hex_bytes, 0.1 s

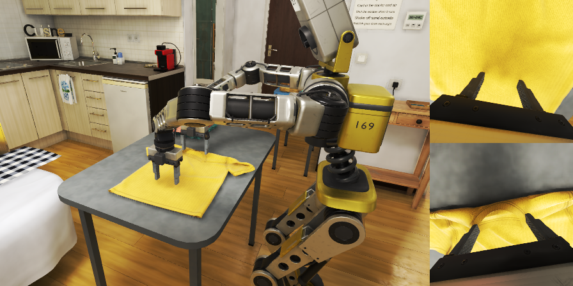R -78 503 1047, 0 100 0, 92 0 -38, 100. L -163 508 810, 0 100 0, 93 0 -37, 70. Base. Camera 545, 1 41 91, 100 -2 0

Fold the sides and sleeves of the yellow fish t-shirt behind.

7EF80E8488008008001857FE80784C8008008005C8800800800
